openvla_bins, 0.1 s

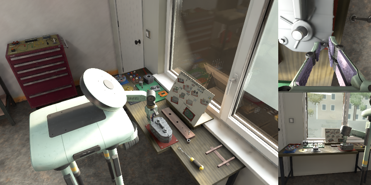R 95 221 1544, 4 80 60, -86 34 -39, 18. Base. Camera 1209, -4 -80 -60

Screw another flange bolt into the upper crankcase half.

128 128 128 126 90 99 39 128 128 128
